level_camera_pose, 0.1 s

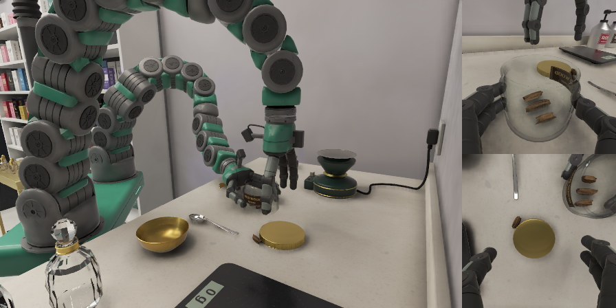R 93 224 531, 0 100 1, 48 -1 88, 116, tips 0 -68 146, 12 65 147, -12 66 147. L 65 292 661, 46 24 -85, -88 0 -47, 85, tips 0 51 146, 12 -51 147, -12 -50 147. Camera 317, -1 25 97, 100 3 0
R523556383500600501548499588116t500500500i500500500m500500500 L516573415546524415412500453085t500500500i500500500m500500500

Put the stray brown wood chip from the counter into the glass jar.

R525562379500600500542500591116t500500499 L516573415546524415412500453070t500467495i500526498m500526498
